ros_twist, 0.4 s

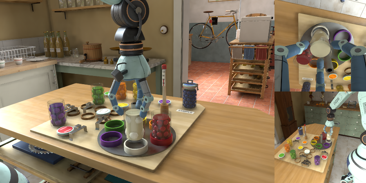R 345 -194 135, 0 0 -100, 34 94 0, 51, tips 0 -35 146, 30 18 146, -27 15 146. Base. Camera -143 -511 366, 81 51 -30, 52 -85 -4

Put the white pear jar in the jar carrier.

twist: {linear: {x: -0.001, y: -0.001, z: -0.026}, angular: {x: 0.00, y: 0.00, z: 0.00}}
gripper: {position: 0.036}
thumb: {thumb_x: 0.000, thumb_y: 0.000, thumb_z: 0.000}
index: {index_x: 0.000, index_y: -0.003, index_z: 0.000}
middle: {middle_x: -0.003, middle_y: 0.002, middle_z: 0.003}
cmd_vel: {linear: {x: 0.000, y: 0.000}, angular: {z: 0.000}}
